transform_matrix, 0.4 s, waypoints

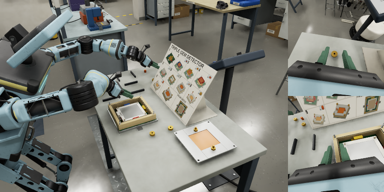R 570 63 73, 74 20 -64, 27 -96 1, 25. L 782 408 62, 78 15 -60, 19 -98 0, 42. Base. Camera 554 -1004 749, 7 84 -54, 99 -12 -5
right matrix: 0.611 0.271 0.743 0.570 0.180 -0.962 0.203 0.063 0.771 0.010 -0.637 0.073; gripper: 0.025
left matrix: 0.592 0.186 0.784 0.782 0.111 -0.982 0.150 0.408 0.798 -0.002 -0.603 0.062; gripper: 0.042
base: 0.000 0.000 0.000

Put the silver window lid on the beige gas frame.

right matrix: 0.610 0.268 0.746 0.606 0.186 -0.963 0.194 0.028 0.770 0.020 -0.637 0.093; gripper: 0.028
left matrix: 0.596 0.187 0.781 0.782 0.112 -0.982 0.149 0.407 0.795 -0.001 -0.607 0.062
